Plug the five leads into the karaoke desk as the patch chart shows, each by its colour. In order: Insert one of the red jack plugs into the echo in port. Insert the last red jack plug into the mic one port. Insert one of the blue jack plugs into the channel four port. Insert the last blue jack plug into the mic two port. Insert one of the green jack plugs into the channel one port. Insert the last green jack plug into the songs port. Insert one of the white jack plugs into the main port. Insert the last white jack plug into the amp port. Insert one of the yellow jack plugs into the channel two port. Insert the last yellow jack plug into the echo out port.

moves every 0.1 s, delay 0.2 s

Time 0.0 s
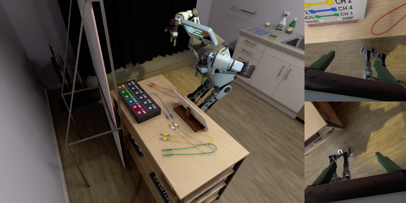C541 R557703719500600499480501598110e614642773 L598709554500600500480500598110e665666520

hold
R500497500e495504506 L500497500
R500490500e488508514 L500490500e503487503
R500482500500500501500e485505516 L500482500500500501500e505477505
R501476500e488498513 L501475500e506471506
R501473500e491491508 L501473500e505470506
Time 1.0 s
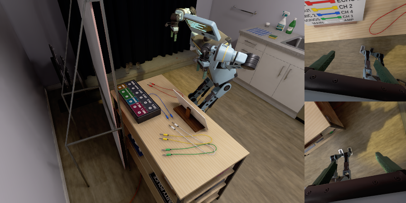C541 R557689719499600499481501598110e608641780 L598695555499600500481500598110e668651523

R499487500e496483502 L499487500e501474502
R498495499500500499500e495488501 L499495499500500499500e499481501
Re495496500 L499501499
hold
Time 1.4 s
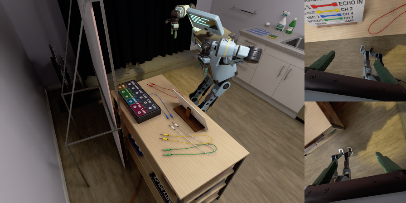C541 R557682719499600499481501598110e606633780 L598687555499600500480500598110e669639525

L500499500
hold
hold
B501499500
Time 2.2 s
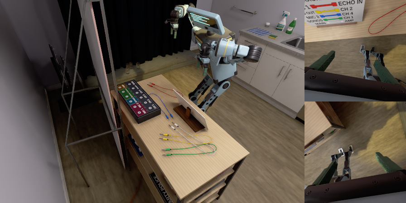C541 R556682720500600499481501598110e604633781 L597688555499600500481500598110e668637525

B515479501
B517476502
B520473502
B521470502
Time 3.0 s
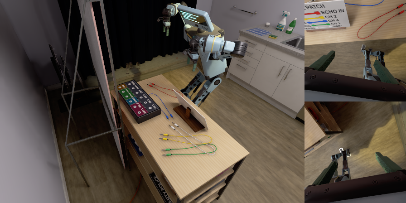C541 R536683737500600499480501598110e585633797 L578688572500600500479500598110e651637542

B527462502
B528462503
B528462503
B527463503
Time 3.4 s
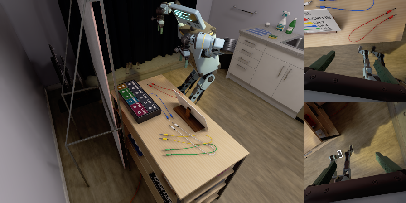C541 R520683750500600499479501598110e570633810 L564688585500600500479500598110e637637555

B526464502
B525466502
B524467502
B522470502
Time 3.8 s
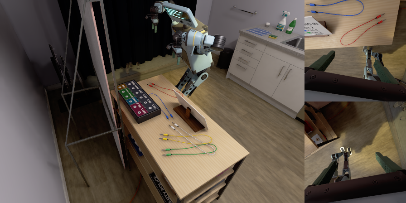C541 R505683762500600499478501598110e553633823 L550688598500600500478500598110e623637569

B519473502
B517476502
B515479502
B513483501
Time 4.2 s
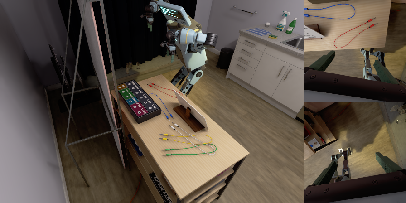C541 R492683772500600499477501597110e540633833 L539688608500600500477500597110e612637580

B510487501
B507491501
B503495500
hold
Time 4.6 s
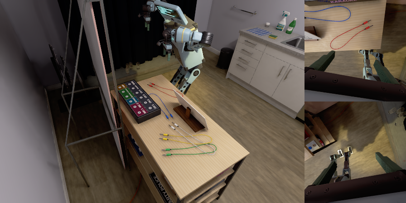C541 R485683777500600499477501597110e533633839 L532688614500600500477500597110e605637586

hold
hold
hold
hold
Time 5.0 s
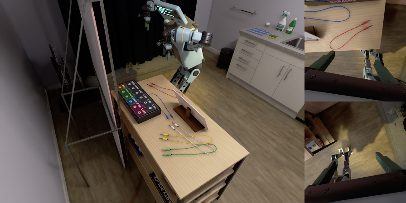C541 R486683777500600499477501597110e532633840 L532688614500600500477500597110e604637587

hold
hold
L500501500500497499460
L500502500501494498460
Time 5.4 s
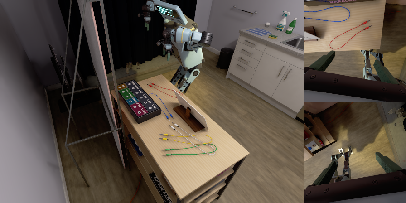C541 R485683777500600499477501597110e532633840 L532688614500600500477500597110e604637587

L499504501502488496460
L499507502502483494460
L497511502503479493460
L496514503504476492473
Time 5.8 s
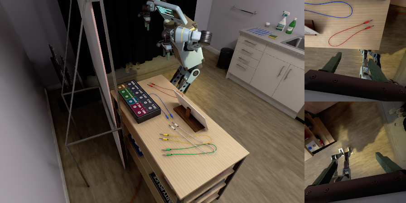C541 R485683777500600499477501597110e531633840 L532689614504600502465500593067e603636588

L495518504505475492500
L494520504506475493500
L492523505507474494500
L490525506507475495500
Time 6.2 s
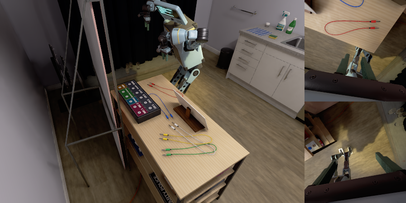C541 R485683777500600499477501597110e531632840 L530696616514598512434500575033e597631590

L489527506507475495500
L489528506508475496500
L488528506509475497500
L487529506509475498500e492511492
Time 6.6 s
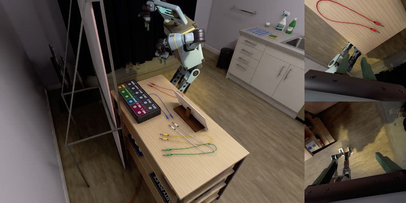C541 R485683777500600499477501597110e532632840 L525707619515595528411501545033e590633589

L486530506509475499500
L486531506509475500500
L486532507509474500500e501528485
L485531506509475501500e504531485
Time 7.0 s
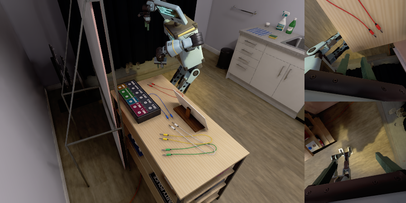C541 R485683777500600499477501597110e532632840 L519720621504589544400500509033e586638585

L485531505509475502500
L486531504509475503500
L486530504508475505500
L486531503508475505500
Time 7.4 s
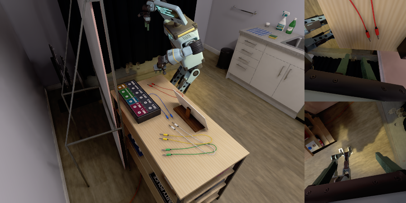C541 R485683777500600499477501597110e531633840 L513734624484582554404501471033e587649579

L487531502507475505500
L488532502506477506500
L491531501505481506500
L493529500504485504500
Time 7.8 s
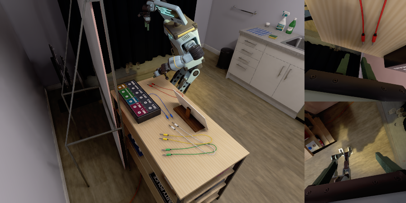C541 R485683777500600499477501597110e532633840 L507747625458574553422500438033e588659576

L496522500502490503500
L498515500501495502500
L499507501
hold
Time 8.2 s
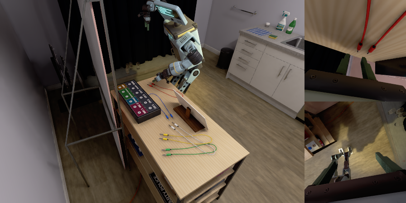C541 R485683777500600499477501597110e531633840 L504759625444568547435500424033e585668574

hold
hold
L498501499500499500500
L496503498500498500500
L496504497500498500500
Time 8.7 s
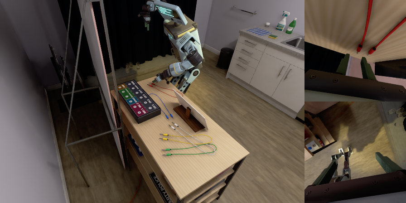C541 R485683777500600499477501597110e531633840 L504760625444568547436500423033e585670574

L496504497500498500500
L496503498500498500500
L498504499
L499505500
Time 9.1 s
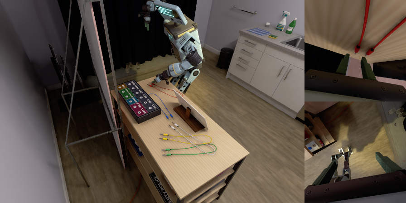C541 R485683777500600499477501597110e531633840 L502761624443568545438500422033e584671574

L500506500
L500506500
L500506500
L500506500
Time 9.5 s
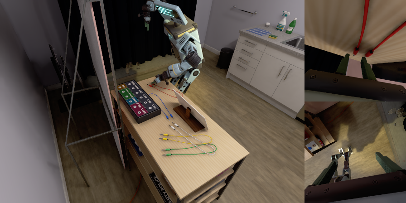C541 R485683777500600499477501597110e531633840 L502763624442568545439500421033e583673573

L500506500
L500505501
L500505501
L500506500
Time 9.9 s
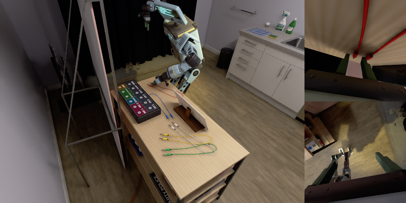C541 R485683777500600499477501597110e531633840 L502766624442568545439500421033e582675573

L501506500
L500506500
L500506500
L500500500
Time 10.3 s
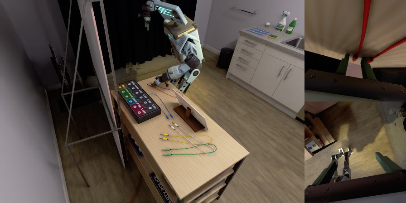C541 R485683777500600499477501597110e531633840 L502768624442568545439500421033e582677573

hold
hold
hold
hold
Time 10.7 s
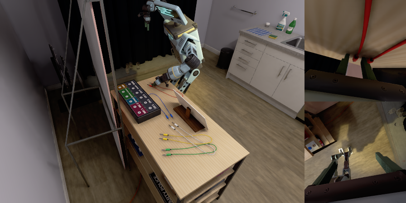C541 R485683777500600499477501597110e531633840 L502768624442568545439500421033e582677573

hold
L500500499500500500467
hold
hold
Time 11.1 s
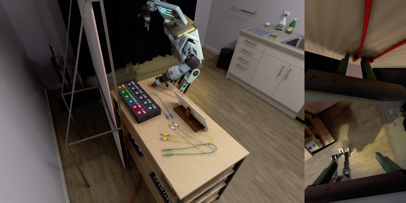C541 R485683777500600499477501597110e531633840 L502769624442568545439500421033e582677573

hold
hold
hold
L499495500499501499500
L498489498499503498500
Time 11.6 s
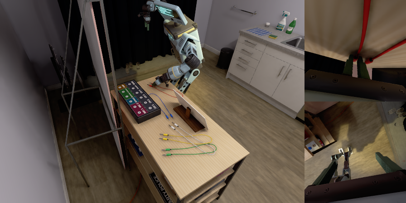C541 R485683777500600499477501597110e531633840 L502769624442568545439500421013e582677573

L496483495497506497500
L495480492495510495500
L492478488492515492500
L490479484490518490500
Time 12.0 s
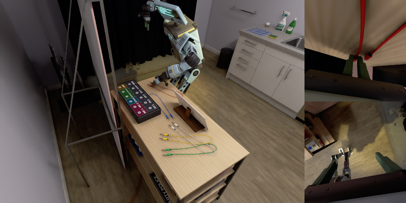C541 R485683777500600499477501597110e531633840 L501764623446571546435500424013e580672574

L487482481488520490500
L486483479487521491500
L484485477486521492500
L483485475485521493500
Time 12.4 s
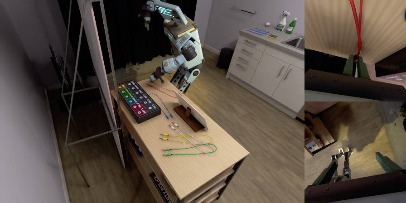C541 R485683777500600499477501597110e531633840 L497755617468583546418499443013e572660577

L481485474485521494500
L480485472485521495500
L479486471485521496500e473496514
L478486470484521498500e477499512
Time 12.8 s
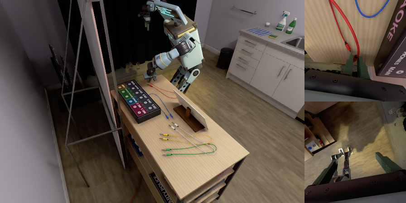C541 R485683777500600499477501597110e531633840 L490748606489594533404499471013e559654583

L476486469484521499500e480503510
L475486469484521500500e483504509
L475486469484521502500e485506506
L474486470484521503500e490505505
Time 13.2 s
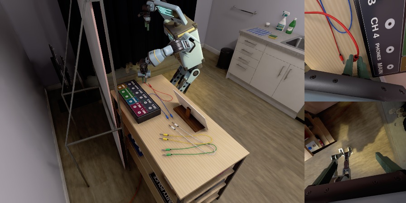C541 R485683777500600499477501597110e531633840 L480742593500599512400500503013e549653589

L474487470484521505500e492507502
L474489471485521505500e495506502
L473487471486521507500
L474489472486522508500
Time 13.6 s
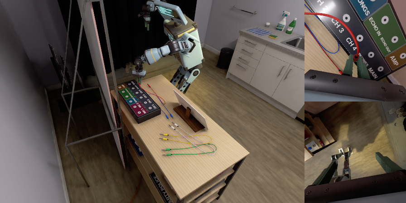C541 R485683777500600499477501597110e531633840 L469736580496599489406500534013e543656591

L475490474486521509500
L476492476487521510500
L476494477489521511500
L477497479490521512500
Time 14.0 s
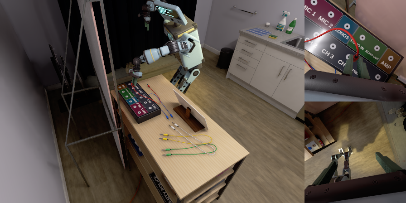C541 R485683777500600499477501597110e531633840 L458731568479594472421500561013e542657591

L479501482491521513500
L481506486492520512500
L485512489494516511500
L489516492496513509500
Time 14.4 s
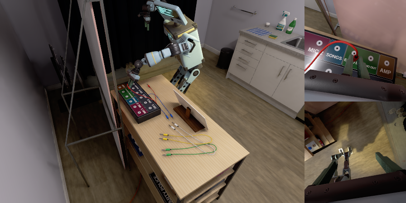C541 R485683777500600499477501597110e531633840 L448730559454583469444500583013e545661588

L493515494497508506500e499511498
L496511497499504503500
L498506500
L500503500500500500500
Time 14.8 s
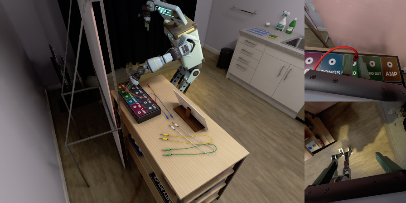C541 R485683777500600499477501597110e531633840 L443736555438574474461500592013e547668586

hold
hold
L502503502
L503506504
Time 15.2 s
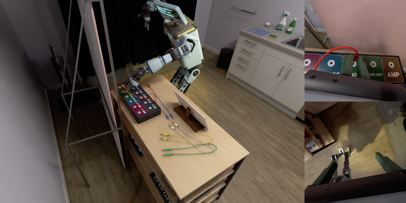C541 R485683777500600499477501597110e531633840 L442737554437573474462500593013e546668586

L502508503
L501508503
L501509502
L501508501
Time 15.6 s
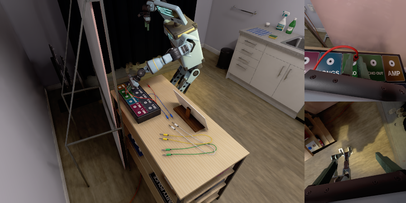C541 R485683777500600499477501597110e531633840 L443740555437573474462500593013e546668586

L501506500
L501506500
hold
L500500501
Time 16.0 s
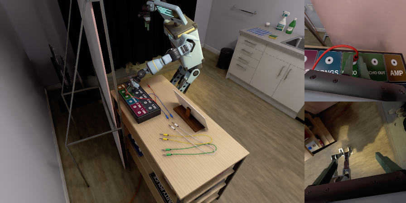C541 R485683777500600499477501597110e531633840 L443743556436573474462500592013e545669586

hold
hold
L500502500
L500505501
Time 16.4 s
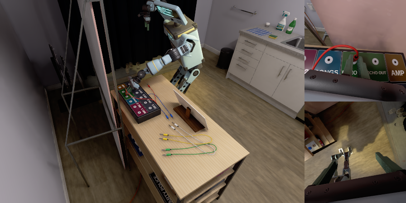C541 R485683777500600499477501597110e531633840 L443743556437573474462500592013e545670586

L500508501
L500511501
L500513500
L501514501
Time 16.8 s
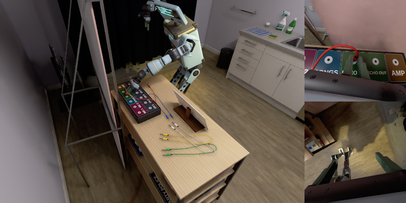C541 R486683777500600499477501597110e531633840 L443744556436572473462500592013e545670586

L501515501
L501518501
L501520501
L501520501
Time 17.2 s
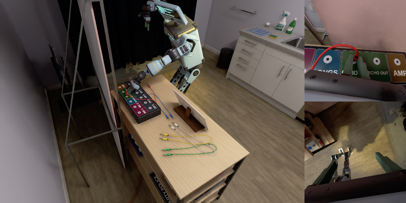C541 R486683778499600499477501597110e531633840 L443746556435571473462500592013e544671587

L501514502
hold
hold
hold
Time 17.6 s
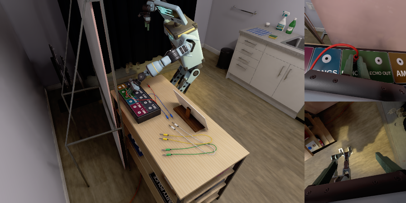C541 R486683778500600499477501597110e531633840 L443749555435571473461500592013e543673587

L501516502
L501518502
hold
L501516502
L501510502
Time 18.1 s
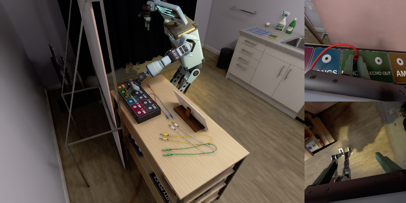C541 R486683778499600499477501597110e531633840 L443749555435571473461500592013e543673587

L501503502
L501500502
L500498502
hold
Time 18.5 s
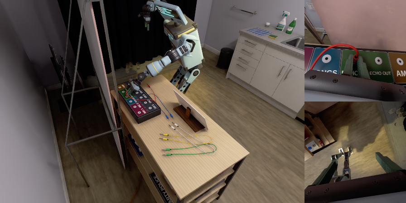C541 R485683777500600499477501597110e531633840 L443749555436572473462500592013e544672587

hold
hold
L500499500500500500500
hold
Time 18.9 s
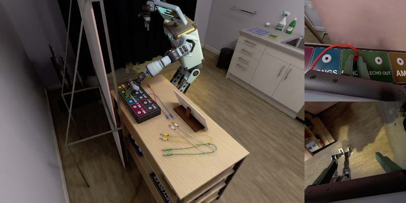C541 R485682777500600499477501597110e532633840 L443749555437573474462500592013e544672587

hold
hold
L500500500
hold
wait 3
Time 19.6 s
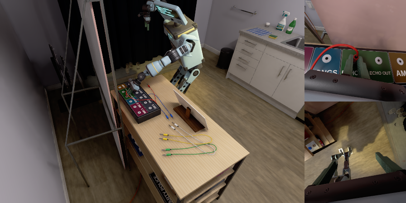C541 R485683777500600499477501597110e532633840 L443749555437573474462500592013e544673587

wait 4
L500500500500500500520
hold
hold
hold
L502498501
L504492503
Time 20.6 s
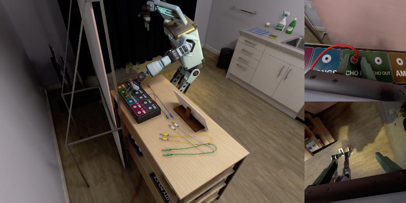C541 R485683777500600499477501597110e531633840 L443748555437573474462500592033e544673587

L508483504500501499500
L511474504501500497500
L513467504502499494500
L513463504504497490500
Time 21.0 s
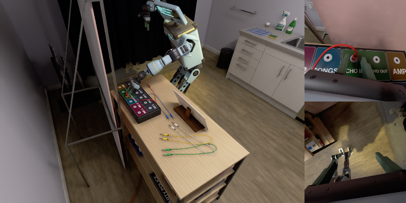C541 R485683777500600499477501597110e531633840 L445745556437573474462500593033e546669586

L512464505506495485500
L511468506509492481500
L511473509510489481500
L513479514510485483500
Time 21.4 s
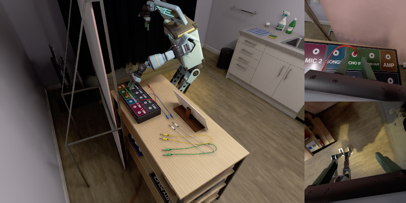C541 R485683777500600499477501597110e531633840 L451730558449583477459500591033e550661585

L516485519509481486500
L521493523508479490500
L524501527506477493500
L526508530506476495500
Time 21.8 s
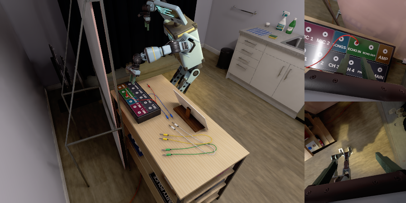C541 R485683777500600499477501597110e531633840 L457720565476595483440499580033e544656591

L525514532507476495500
L525518532511477493500
L523520531514478493500
L521520529516479494500
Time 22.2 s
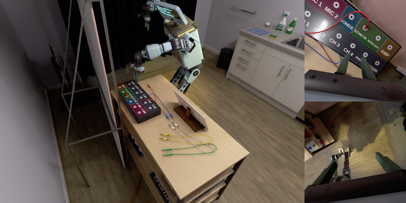C541 R485683777500600499477501597110e531633840 L468723577490599486417499555033e547650591

L520520529517480495500
L519520530518480496500
L519521530519480497500
L518520530519480498500
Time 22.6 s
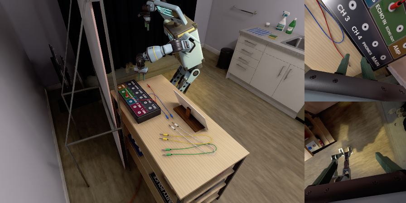C541 R485683777500600499477501597110e531633840 L477731590501600507404499526033e549653589

L518521530519480499500
L517522529518480501500
L515524527518480503500
L513528525517481504500
